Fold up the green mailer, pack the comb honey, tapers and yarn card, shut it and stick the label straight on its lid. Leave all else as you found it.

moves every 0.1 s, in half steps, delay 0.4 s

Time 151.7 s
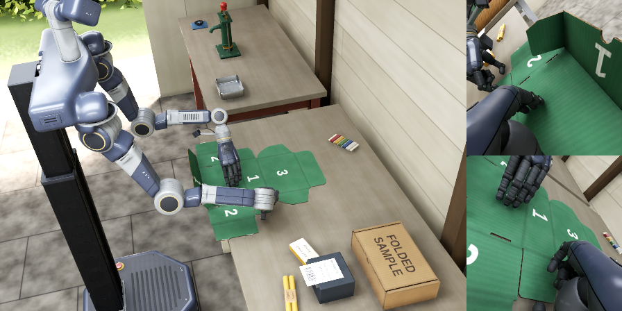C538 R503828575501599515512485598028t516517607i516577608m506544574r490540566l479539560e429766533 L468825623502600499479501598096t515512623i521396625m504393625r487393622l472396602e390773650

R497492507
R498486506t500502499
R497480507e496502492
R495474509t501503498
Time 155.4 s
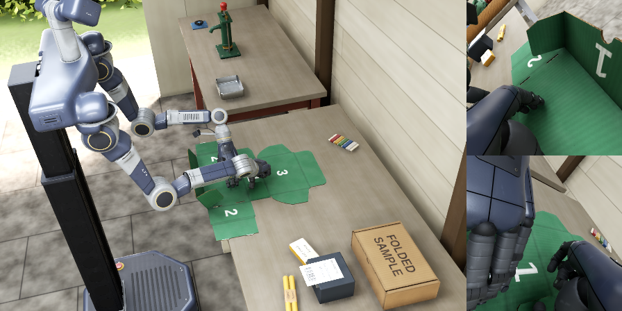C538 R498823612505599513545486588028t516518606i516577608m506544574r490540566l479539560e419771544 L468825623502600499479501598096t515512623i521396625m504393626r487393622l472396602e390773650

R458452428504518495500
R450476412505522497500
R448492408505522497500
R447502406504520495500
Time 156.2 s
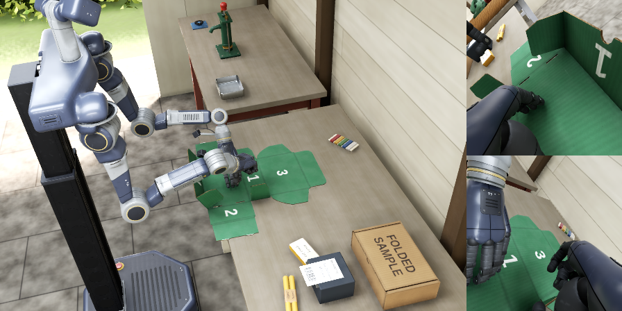C538 R486800590514598516561479576028t517517606i516577608m506544574r490540566l479539560e398778538 L468825623502600499479501598096t515512623i521396625m504393625r487393622l472396602e390773650

R447506409504520495500
R449514410504520495500
R452530416504522495500
R460558432504522495500e454476538
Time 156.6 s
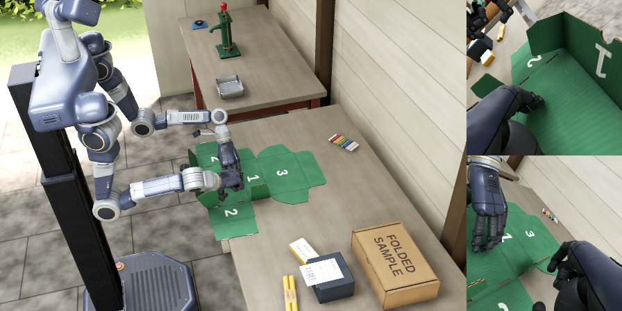C538 R474801568521596517573473562028t517517606i516577608m506544574r490540566l479539560e371777543 L468825623502600499479501598096t515512623i521396625m504393625r487393622l472396602e390773650

R472582452505520497500e469482532
R484596475504516498500e486490517
R495598491501510498500
R498586499 Lm501505502
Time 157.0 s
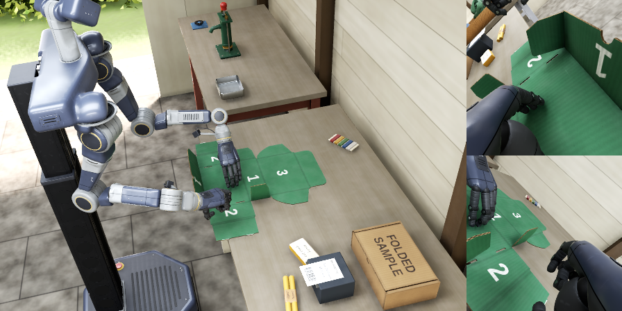C538 R465805551527595516580468551028t517517606i516577608m506544574r490540566l479539560e360773549 L468825623502600499479501598096t515512623i521396625m504393625r487393622l472396602e390773650

R503562500
R514530501
R525508504
R528502507t499500500
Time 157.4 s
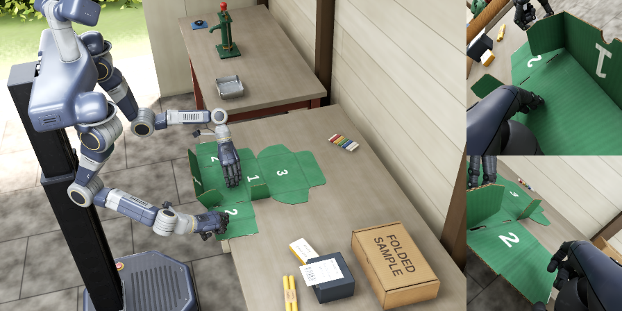C538 R462827547530594516584466542028t517517606i516577608m506544574r490540566l479539560e357771552 L468825623502600499479501598096t515512623i521396625m504393625r487393622l472396602e390773650

R526498506
R517488504499492502500
R505476504499482502500
R498464506499472502500
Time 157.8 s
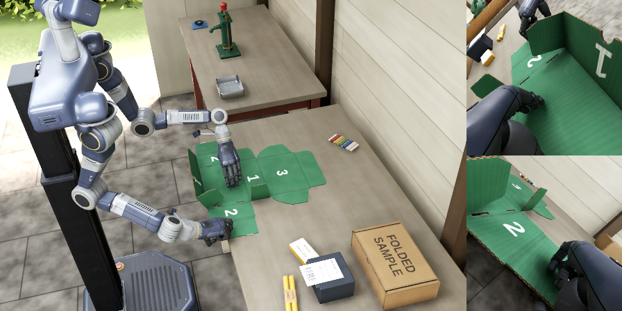C538 R466831547531594516584466542028t517517606i516577607m506544574r490540566l479539560e361773550 L468825623502600499479501598096t515512623i521396625m504393625r487393622l472396602e390773650

R495456509498466503500
R494454513496464505500
R492454517496462505500 Lm500505501
R491456518498462503500
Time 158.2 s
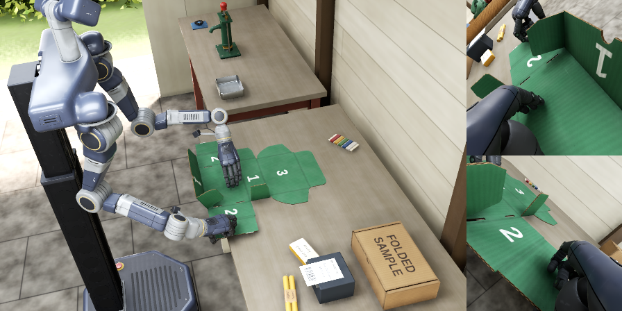C538 R468828548528594518580467549028t516517606i516577608m506544574r490540566l479539560e364774549 L468825623502600499479501598096t515512623i521396625m504394625r487393622l472396602e390773650

R491456521498464503500
R493458525498464503500t501499500
R493458528498462503500
R493460531496462502500 Lm501505503
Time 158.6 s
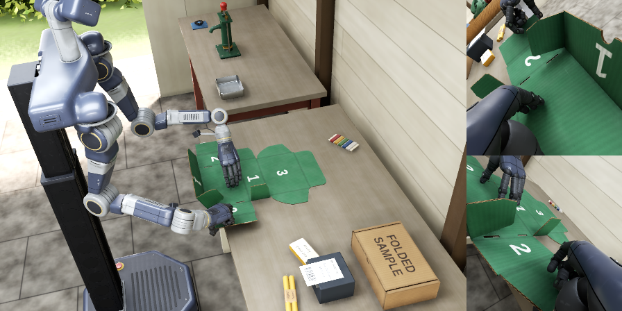C538 R467818552520595522564470571028t516517607i516577608m506544574r490540566l479539560e370776546 L468825623502600499479501598096t515512623i521396625m504394625r487393622l472396602e390773650

R494462533496464502500
R494464536496464502500
R493466541496466502500t499501500
R494464549495474503500
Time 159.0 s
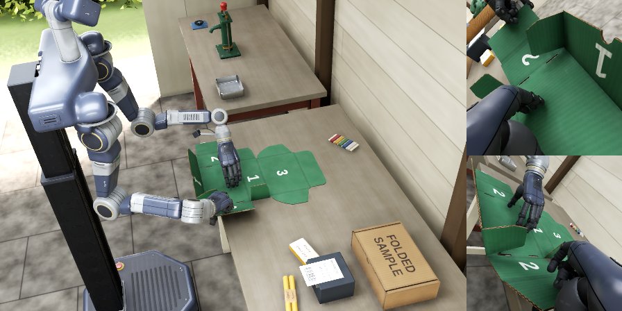C538 R465809557512596524543473586029t517516607i516577608m506544574r490540566l479539560e378778543 L468825623502600499479501598096t515512623i521396625m504394624r487393622l472396602e390773650

R495462557493484502500
R496464566493494502500t500501499
R498470570494498501500t500501499
R498480570494500501500
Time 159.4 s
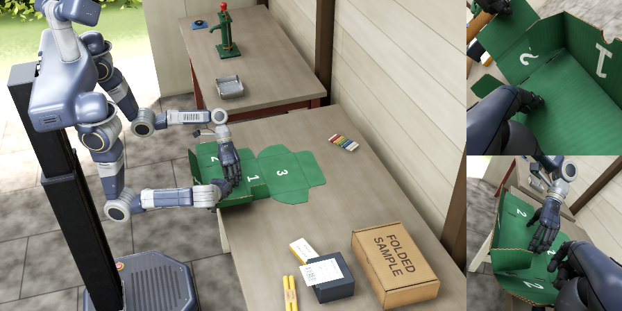C538 R463801565505597523519476595029t516516607i516577608m506544574r490540566l479539560e387778541 L468825623502600499479501598096t515512623i521396625m504394625r487393622l472396602e390773650

R497488567494500501500
R497494554494500501500
R501498531
R512502494
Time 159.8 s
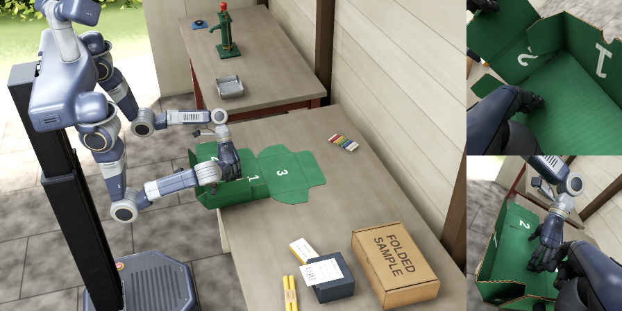C538 R462794581502598517515483597028t516517606i516577608m506544574r490540566l479539560e392778540 L468825623502600499479501598096t515512623i521396625m504394625r487393622l472396602e390773650

R520506465
R523508455
R526506449
R535496433 Lm500505502
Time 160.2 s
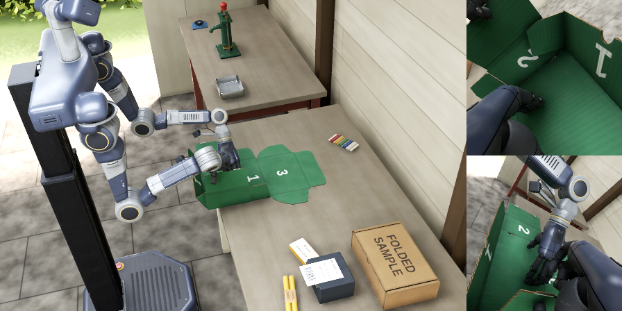C538 R462793589502599514515485598028t516517606i516577608m506544574r490540566l479539560e394778540 L468825623502600499479501598096t515512623i521396625m504393625r487393622l472396602e390773650

R536480429497498500500
R523458452494492501500t500499500
R512446482493484499500
R514452511490478500500
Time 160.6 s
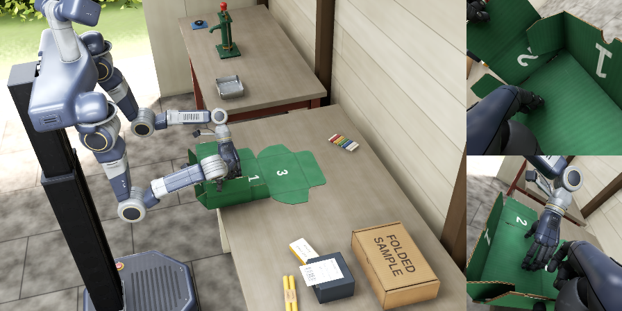C538 R468795578502599515515485598028t516517606i516577608m506544574r490540566l479539560e397778540 L468825623502600499479501598096t515512623i521396625m504393625r487393622l472396602e390773650

R517468524489476501500
R512484517
R503496505
hold
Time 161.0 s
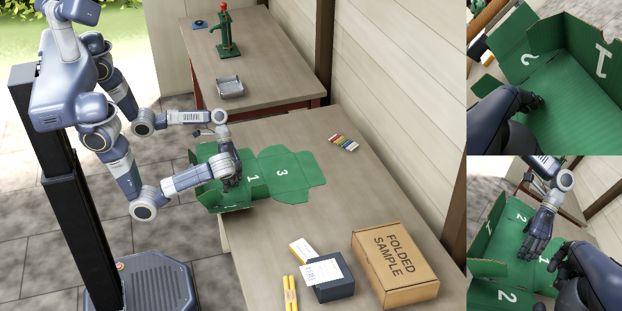C538 R473786570501599511507489599028t516517607i516577608m506544574r490540566l479539560e407776538 L468825623502600499479501598096t515512623i521396625m504394625r487393622l472396602e390773650

hold
hold
hold
hold
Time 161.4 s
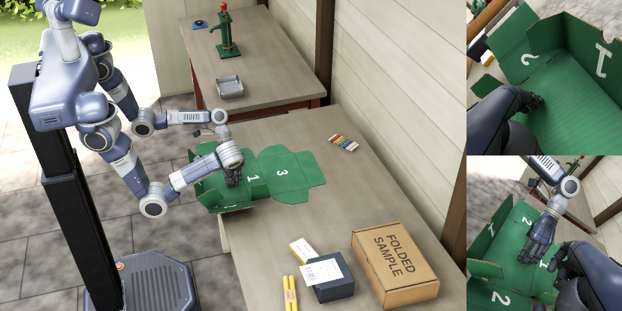C538 R475783573500600507498493600028t516517607i516577608m506544574r490540566l479539560e416773538 L468825623502600499479501598096t515512623i521396625m504394625r487393622l472396602e390773650

R499500502
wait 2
L492504501
L492486501t500496501i500504500m501507501r500504500l500503502
L494452501507496503500t500488502i500512501m501513500r500512500l500509505
L496418502504492501500t500488501r500512500
L490418502502480501500t500489500i500507499m500509499r500512500l501509504
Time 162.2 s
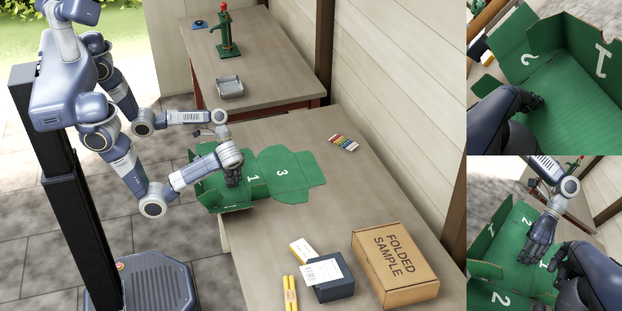C538 R475783573500600507498493600028t516517607i516577608m506544574r490540566l479539560e415773538 L468825623502600499479501598096t515512623i521396625m503393625r487393622l472396602e390773650

R495502506500498500500t499496503i499504504 L485436506502470501500t500497500i500500499m500504500r500505500l501503501
R490522541497494500500t499492511i498511516 L474450513500464500500t500497500i500503500m500504500r500503500l500503501
R483544579496492499500t500485517i499519517 L465458518500462500500t500494500m500501500r500501500
R477552597496490499500t500478513i500519510 L457470522500464500500t500498500i500502500m500501500
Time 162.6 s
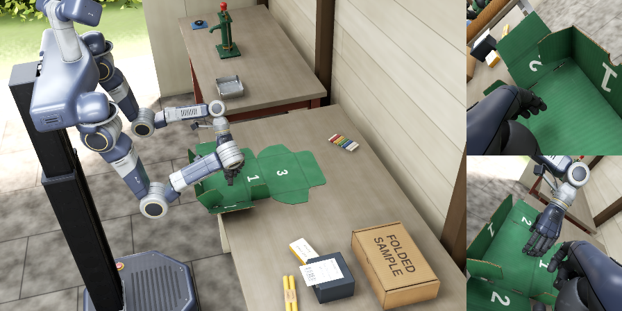C538 R475783573500600507498493600028t516517607i516577608m506544574r490540566l479539560e415773538 L467813623500600502475498597079t515500625i521408626m504406626r488405622l472404607e389774650

R475552598494490498500t499482505i501511501 L450478524500464500500t500494500i500503500m500503500
R476560594494490498500t500488499i501508498 L447488524500464500500t500502500i500500499m500501500l501501501
R478566585496490499500 L447494524500464500500t500502500
R482580570496490499500t500497499i500503499 L447498524500464500500i500499500m500499500l500501500
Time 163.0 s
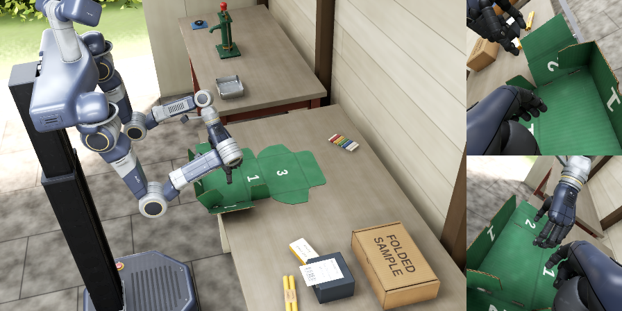C538 R472790587499600505493495600056t516500624i515598625m506544574r490540566l479539560e413774541 L460802626499600502447498585069t515494625i521411626m504410626r488410622l472408608e378777648

R487590554496490499500 L447500524500464500500
R493596531497492498500 L447500524500464500500
R497590513 L447500524501464498500
R498572503500498497500 L446500523501464498500
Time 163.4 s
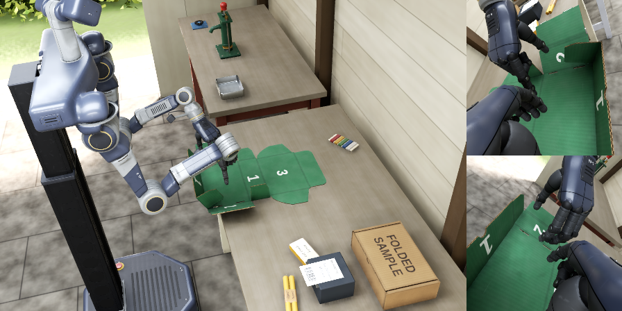C538 R468803603499600501486499599071t515489623i515606624m506544574r490540566l479539560e412774543 L450800631499600502428498569069t515495625i521411625m504411626r488410622l473410609e366778644

R498548499 L444500525500464500500
R500524497 L446500526500464500500
L447500524500464500500
L449500526500464500500
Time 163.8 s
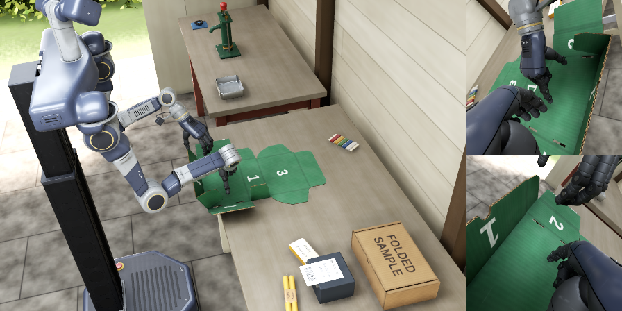C538 R467824609500600498481502598072t515488623i515606623m506544574r490540566l479539560e411775545 L437800637499600501410499544070t515496625i521411625m504411626r488410622l473412610e345776636

L449500526500464500500
R497514498 L449502526500464500500e442450448
Ri499498500 L449502526500464500500e447446445
L449504526500464500500
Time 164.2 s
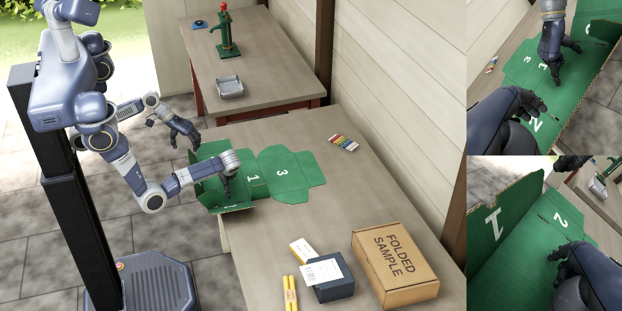C538 R467826609501600500480500598072t515488623i516607623m506544574r490540566l479539560e411775545 L425800643499600501402499518070t515496625i521411625m504411626r488410622l473412610e330769628

Rt500501500 L453506524500468500500
Ri500496501 L470506515500480500500e471466482
Rt501501500i500494502 Le480490515
Ri500492503 Le485502532
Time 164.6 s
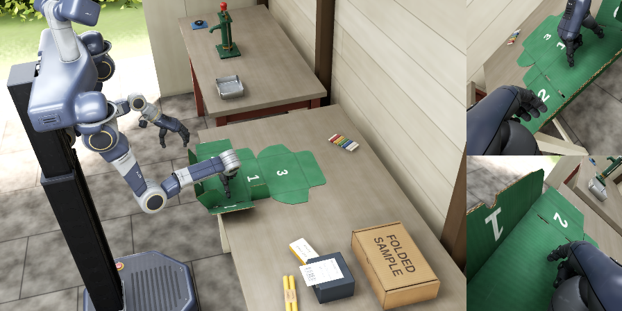C538 R467826609501600500480500598073t515487623i515607623m506544574r490540566l479539560e411774545 L416800647500600500400500493070t515496625i521411625m504411626r488410622l473412610e321760620

Rt501502500i500489503 L504514501t500499500i500501500r500502500l499497499
Rt501503501i500488504 L509542502t500494500i500503500m500502500e502510517
Rt501505501i500486503 L510566503t500499500i500501500m500501500
Rt501506502i500486504 L507576501t500493500i500504500m500503500
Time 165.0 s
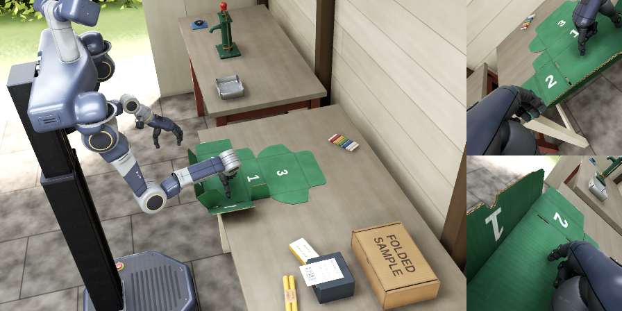C538 R467826609501600500480500598073t515487622i515607623m506544574r490540566l479539560e411775545 L410801650500600500402500481070t515496625i521411625m504411626r488410622l473412610e314753616

R498514496 L510560503t500502500i500499500m500500499
L527520508
Rt501504501i500487503 L544490512501500496500m500499500
Rt501504501 L551486510503500487500
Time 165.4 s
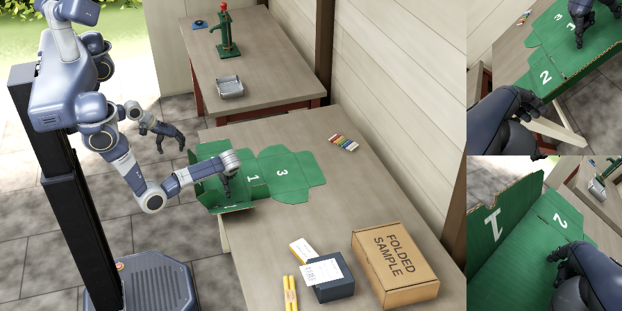C538 R467825610501600500480500598072t515487622i515605624m506544574r490540566l479539560e411775545 L412811650500600500402500481065t515493625i521413625m504412626r488412622l473412610e314755620

L552494503505500478500
L552496490506500474500
L546496478504500473500m500499500
L539498467504500475500
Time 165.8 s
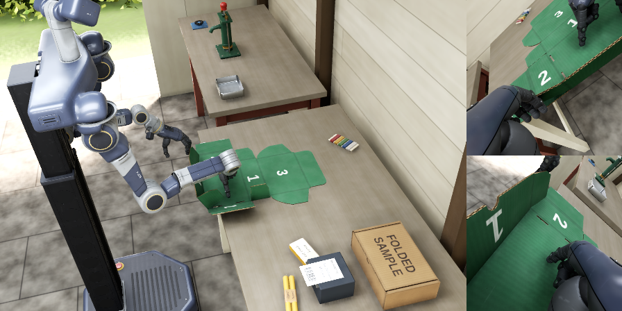C538 R467825610501600500480500598070t515488623i515604624m506544574r490540566l479539560e411775545 L420815653504600501402504481067t515494625i521412625m504413625r488412622l473412610e320761623

L528500461505500478500
L520500459503500480500
L514500460503500484500
Rt500503500 L510502462i501498500
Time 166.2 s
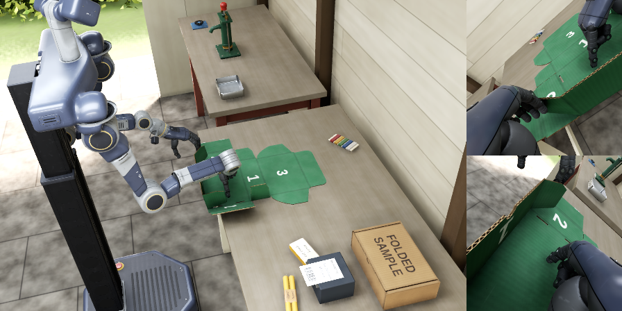C538 R467825610501600500480500598069t516489623i515603624m506544574r490540566l479539560e411775545 L430814649523597505404523482067t515494625i521413626m504412625r488412622l473412610e320761622

L511502470i501500500r500503500l500501500
L515504484500502500500t500493500i500504500m500502500
Rt500504501 L514506496t501481499i500511500m500505500
L507504501t502469496i500516499m500509499
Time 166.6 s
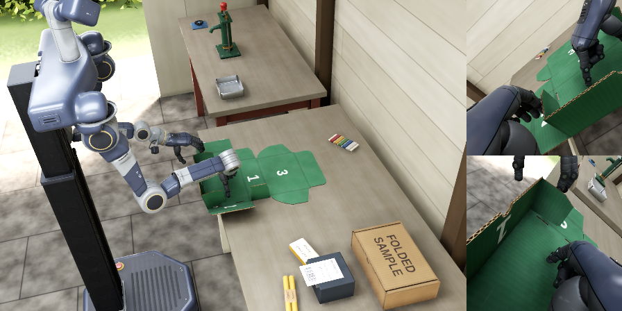C538 R467825610501600500480500598069t516489623i515603624m506544574r490540566l479539560e411775545 L434814642533594507408534482067t515494625i521413626m504412625r488412622l473412610e319759618

Lt500504500i500498500m500501500l499497499e499504514
L504500498500500503500t499512500i500496500m500501500r500503500l500503500
L511498499498500509500t499516501i501494500l500503500e515514507
L514498498496500515500t499502500i501501500m500504500r500505500l499502499e522520505
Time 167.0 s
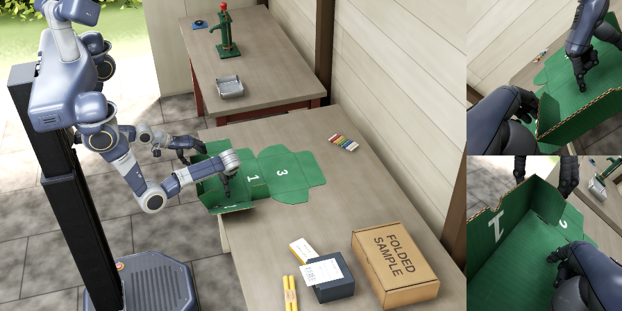C538 R467825610501600500480500598069t515489622i515603624m506544574r490540566l479539560e411775545 L437815639533594507408534483050t516482624i521419626m504415625r488414622l473416611e322759615

L512498497498500512500t500498500i501502500r500504500l498497498e522516502
Rt500503501 L509498495499500507500t500494500i500505500m500505500r500505500l498493497
L507498491498500506500t500498500i500501500m499500500r500504500l499500497
L506500487498500506500t501490499i500505500m500502500r500505500l500504499
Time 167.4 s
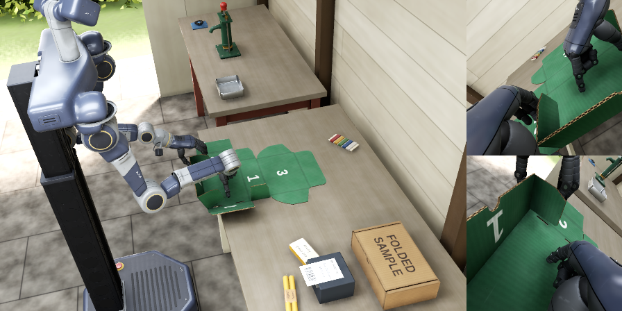C538 R467825610501600500480500598069t515489623i515603624m506544574r490540566l479539560e411775545 L438815639528596505406528482055t515488624i521418625m504419625r488418622l474423612e324762617

Rt500503500 L505500484499500507500t501478496i500511499m500506499r500504500
L504500483t503467491i499517497m500510498r500504500l500504500e506504502
L503500484499500504500t503470490i499516496m500508498l500502500e502506510
L503500484498500506500t504476491i500517495m500510498r500504500l500503500e504506508
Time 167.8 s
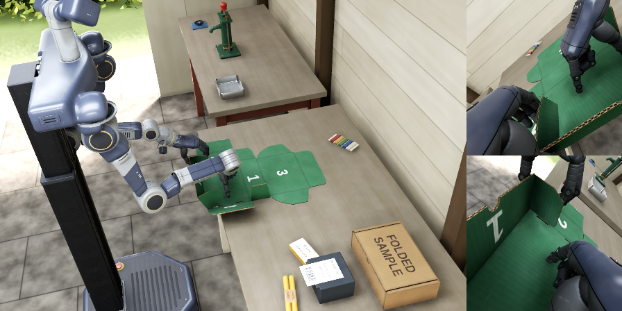C538 R467825610501600500480500598069t515489623i515603624m506544574r490540566l479539560e411775545 L440815637523597504405524482048t515484624i521421625m504422625r488423622l472420609e327763616

L503498487498500506500t502488496i500514496m500509499r500508500l500508500
L503498487499500504500l500508500
L501500486499502504500t502492498i500512497m500505500r500506500l500506500
L500502484498502506500t503489496i500513496m500504500r500505500l500505500
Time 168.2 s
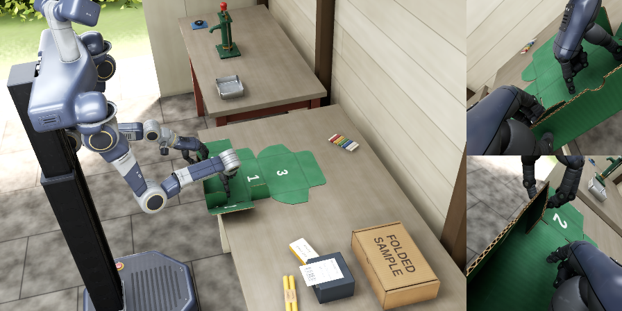C538 R467825610501600500480500598069t515490622i515603624m506544574r490540566l479539560e411775545 L440815634519598504404519481009t516458618i520437623m504431623r488427622l473425609e328764616

Ri501489502 L500502484498502506500t503488496m500504500r500505500l500504500
L500504490498500506500t502489497r500505500l500505500
L501504493499500504500t502491498i500510498
L499504494t502494499i500507499r500503500l500503500
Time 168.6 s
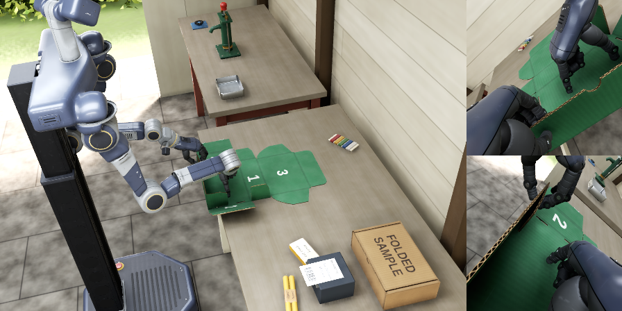C538 R467825610501600501480500598067t515491623i515601625m506544574r490540566l479539560e411775545 L440815632515599504403516481003t515457620i520440623m504440623r488436622l472434609e330765617

Lt502491497i500511496
Ri502493502 L501506493t502492497i500511496
Lt502491497m500503499r500502500l500502500e498504512
L501506493t502492497
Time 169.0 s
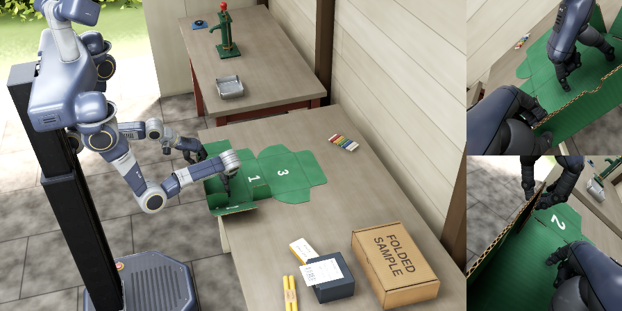C538 R467825610501600501481499598064t515491623i515598625m506544574r490540566l479539560e411775545 L440814631512599503403512481003t515458621i521440624m504442623r488441622l472439609e331765616

Lt501495499i500506499m500502500r500501500l500501500
Lt500499500i500501500m500499500r500499500l500499500
Rt501500500 Lt500501500i500498500m500498500r500497500l500497500
Lt500501499i500497499m500496500r500496500l500496500
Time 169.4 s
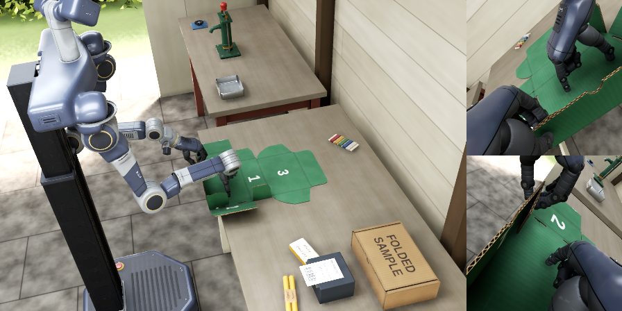C538 R467825610501600501481499598064t515492623i515598626m506544574r490540566l479539560e411775545 L440814631512599503403512481003t515459622i521441624m504443623r488444622l472441609e331766618

Ri502494501 Lt501502499i500496500m500495500r500495500l500495500
Lt501507500i500493500m500493500r500491500l500492500
Lt501513501i500489501m500491501r500488500l500491500
Lt501514502i500489501m500493502l500491500
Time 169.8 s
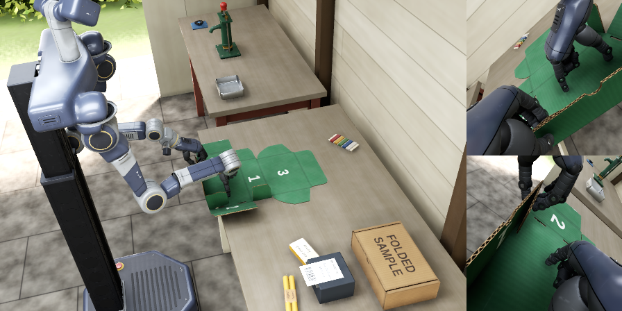C538 R467825610501600501481499598064t516492623i515599626m506544574r490540566l479539560e411775545 L440815630512599503403512481008t514462622i521439624m504441623r488441622l472439609e331766618

Lt501513502i500491501m500495502
Ri501493502 Lt501504501
L497492500t500505500i500491499m500492500r500494500l500493500
L493470499t500510500i500489500m500486500r500488500l501487500
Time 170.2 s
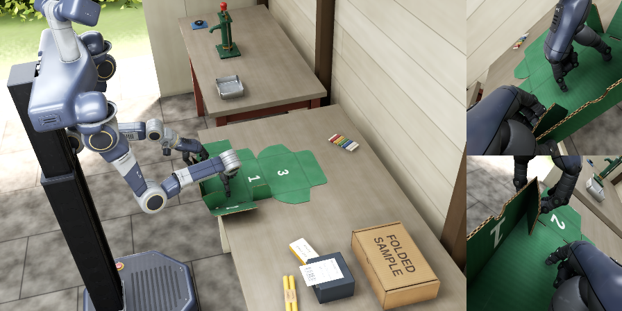C538 R467825610501600501481499598064t516492623i516599625m506544574r490540566l479539560e411775545 L440815630512599503402512481027t515473623i521430625m504432624r488431622l472430609e331766618

L487452497i500492500r500489500
L485446496i500497500
L492446507500504500500
L507446526500512503500i500501500
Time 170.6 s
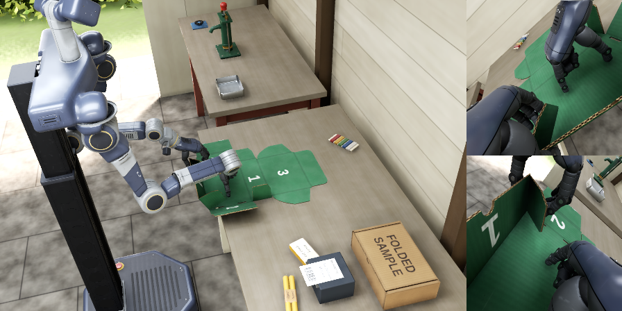C538 R467825610501600501481499598064t516492623i515599626m506544574r490540566l479539560e411775545 L439814630512599503403512481045t515482624i521419625m504425625r488425622l472422610e330766618

Ri502494501 L524454547499520504500i500502500
R495518496493500502500 L536472564499528504500
Ri502495501 L541488577501530506500
L542496579501530506500
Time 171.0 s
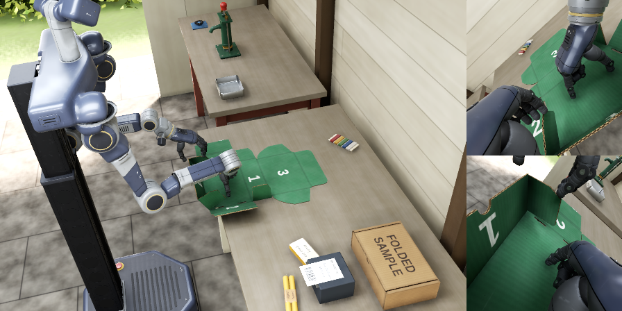C538 R467825610501600501481499598064t516492623i515599626m506544574r490540566l479539560e411775545 L437802631512599503402512483061t515491624i521414625m504416625r488416622l473413609e329765618

Ri501494501 L542500579499532504500
L542498579499532504500
L533496567500526503500
Ri501493502 L517498537
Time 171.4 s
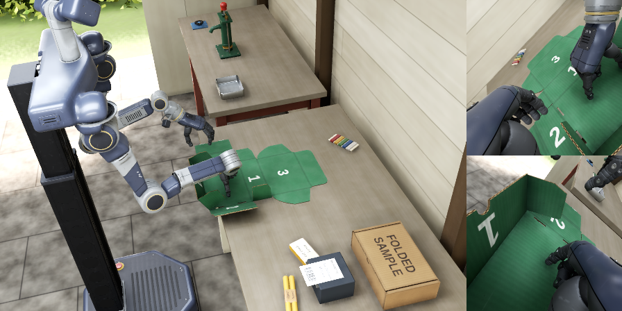C538 R468825610500600501481499598065t516491623i516599625m506544574r490540566l479539560e411774545 L446797647507600501400507506061t515491624i521415625m504416625r488416622l473413609e348776632

Ri501493502 L504500508500504500500
hold
L498500499
hold
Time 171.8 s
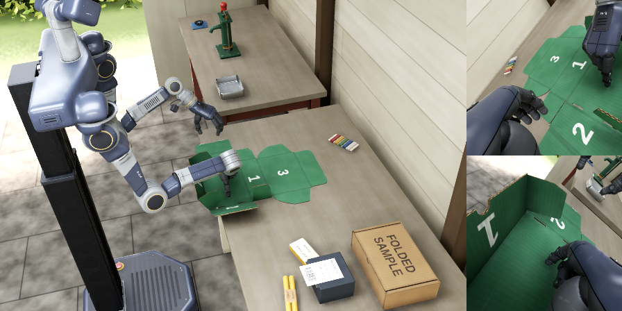C538 R468825610500600501481499598065t516491623i516599625m506544574r490540566l479539560e411774545 L452796661505600499403505524061t515491624i521415625m504416625r488416622l473413609e361778642

Rt501500500
hold
hold
Rt502501500
Lt500503500i499496501m500506498r500501499
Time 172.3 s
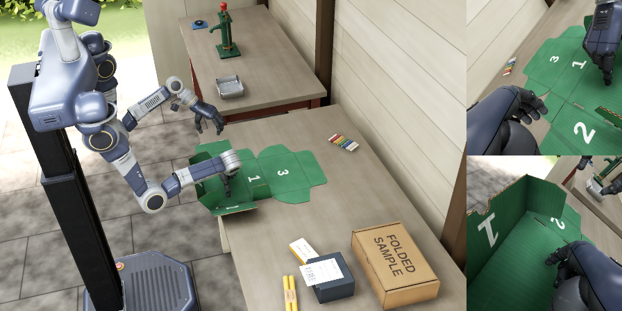C538 R468825610500600501481499598065t516491623i516598626m506544574r490540566l479539560e411774545 L452796661505600499403505525061t515491624i521415625m504416625r488416622l473413609e362778643

Ri500494501 Lt500509501i498489501m501525487r500517494l500507501
Lt500516500i496483500m502536469r501538476l503531493
Rt502500500 Lt500517498i495486498m502531456r502539457l507548470
Lt500512498i496491498m502515465r503524457l505535455
Lr501507471l503513460
Lm500501494l500501482
Ri501493501 Lm500500498r500500495l500499493
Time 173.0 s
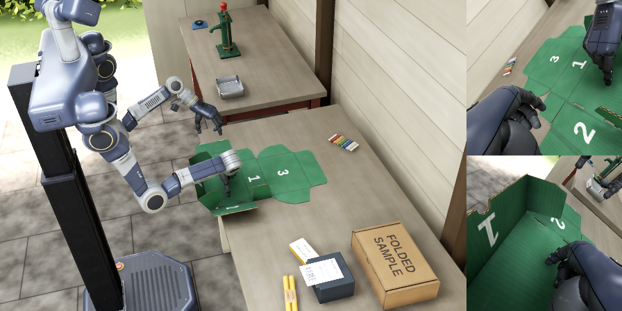C538 R468825610500600501481499598065t516491622i516599626m506544574r490540566l479539560e411774545 L452796661505600499403505525063t515500625i519404626m504442610r487437613l474426610e362778642

hold
Ri501493502
hold
hold
